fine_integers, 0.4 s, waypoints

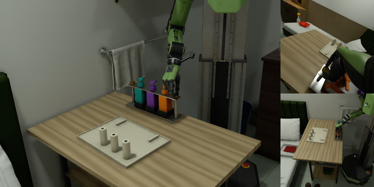R 309 -221 901, 7 17 -98, 93 -38 0, 10, tips 13 29 124, 16 64 125, 7 45 62, -10 43 56. Base. Camera 1684 -54 1505, -89 -22 -40, -22 97 -5
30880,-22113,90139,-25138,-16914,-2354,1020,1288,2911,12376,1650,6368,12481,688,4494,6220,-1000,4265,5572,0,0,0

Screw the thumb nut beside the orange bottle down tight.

30940,-22167,90219,-25159,-16860,-2367,904,1183,2839,12388,1682,6427,12491,686,4496,6211,-997,4194,5627,8,0,0
